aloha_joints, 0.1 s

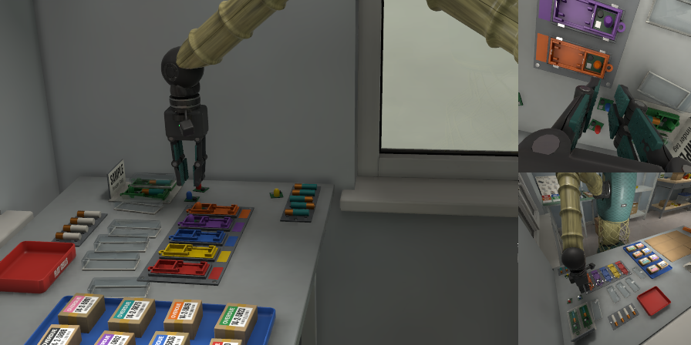R joints 122 25 2 69 -18 -52 72, 884 -513 76, 0 0 -100, 99 16 0, 24. Torso joints 509. Base. Camera 188 883 655, 34 -87 -35, -94 -35 -4
[2.128, 0.432, 0.030, 1.205, -0.318, -0.912, 1.250, 0.21, 0.509, 0.000, 0.000, 0.000]

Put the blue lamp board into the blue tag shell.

[2.052, 0.468, 0.054, 1.058, -0.315, -0.976, 1.181, 0.21, 0.508, 0.000, 0.000, 0.000]
